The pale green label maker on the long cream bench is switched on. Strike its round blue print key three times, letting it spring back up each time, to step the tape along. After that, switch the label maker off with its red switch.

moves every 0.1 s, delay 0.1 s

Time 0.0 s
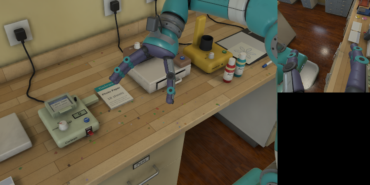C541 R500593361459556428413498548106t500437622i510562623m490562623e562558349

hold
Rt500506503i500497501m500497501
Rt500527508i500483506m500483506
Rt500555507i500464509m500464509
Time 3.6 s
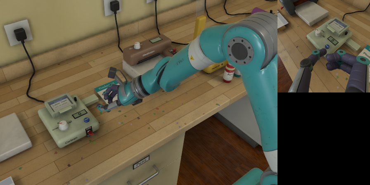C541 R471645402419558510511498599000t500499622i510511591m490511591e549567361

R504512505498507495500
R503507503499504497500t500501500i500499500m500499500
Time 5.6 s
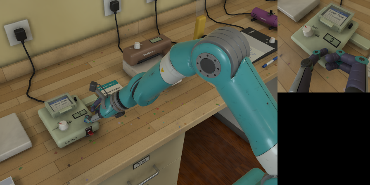C541 R460659404425564518523500597000t500500622i510509591m490509591e537576364

R500499500
hold
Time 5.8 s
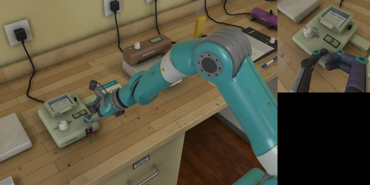C541 R460658404425564518523500597000t500500623i510509591m490509591e537575364

hold
hold
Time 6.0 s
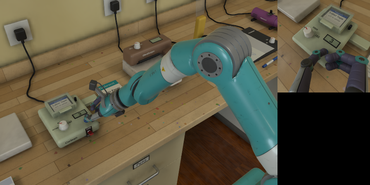C541 R460658404425564518523500597000t500500623i510509591m490509591e537575364

hold
hold
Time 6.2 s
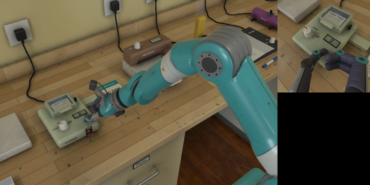C541 R460658404425564518523500597000t500500623i510509591m490509591e537575364

hold
hold
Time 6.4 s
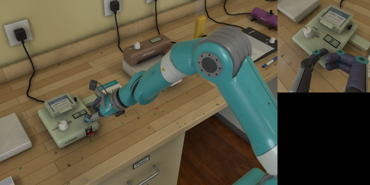C541 R460658404425564518523500597000t500500623i510509591m490509591e537575364

hold
hold
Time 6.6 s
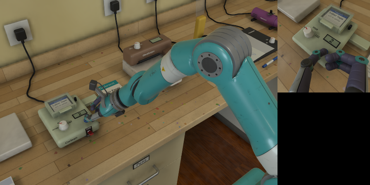C541 R460658404425564518523500597000t500500623i510509591m490509591e537575364

hold
hold
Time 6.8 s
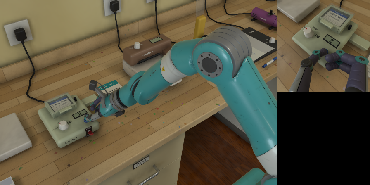C541 R460658404425564518523500597000t500500623i510509591m490509591e537575364

hold
hold
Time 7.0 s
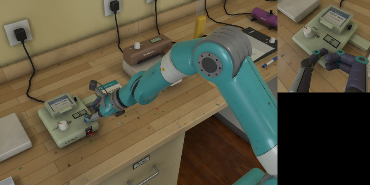C541 R460658404425564518523500597000t500500623i510509591m490509591e537575364

hold
hold
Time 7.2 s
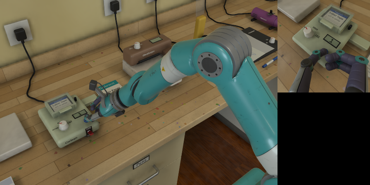C541 R460658404425564518523500597000t500500623i510509591m490509591e537575364

hold
hold
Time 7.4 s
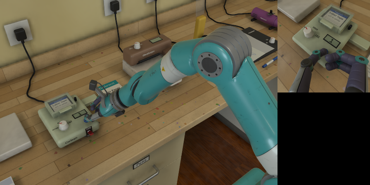C541 R460658404425564518523500597000t500500623i510509591m490509591e537575364

hold
hold
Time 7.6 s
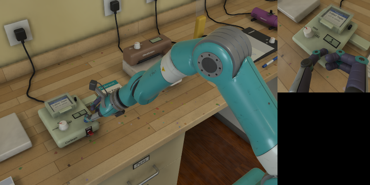C541 R460658404425564518523500597000t500500623i510509591m490509591e537575364

hold
hold
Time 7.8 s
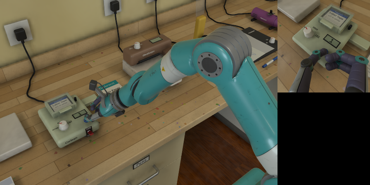C541 R460658404425564518523500597000t500500623i510509591m490509591e537575364

hold
hold
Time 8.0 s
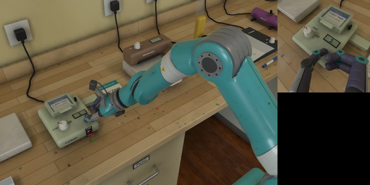C541 R460658404425564518523500597000t500500623i510509591m490509591e537575364

hold
hold
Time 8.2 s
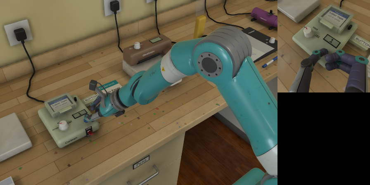C541 R460658404425564518523500597000t500500623i510509591m490509591e537575364

hold
R500501500
R500506500
R500512500
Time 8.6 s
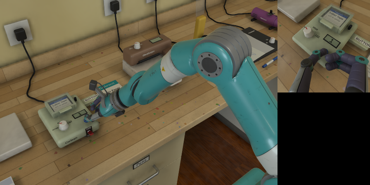C541 R460658404425564518523500597000t500500623i510509591m490509591e537575364

R500512500
R500507500
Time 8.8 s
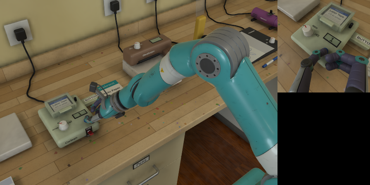C541 R460660404425564518523500597000t500500623i510509591m490509591e536576364

R501500501
R501494501
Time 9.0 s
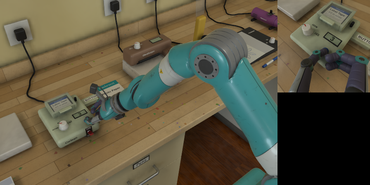C541 R460661404425564518523500597000t500501622i510509591m490509591e536577365

R500491501
R500492500
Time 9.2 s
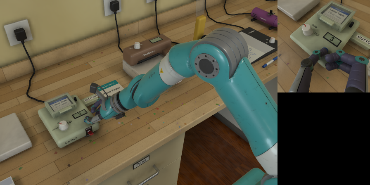C541 R460660404425564518523500597000t500500622i510509591m490509591e537576364

hold
hold
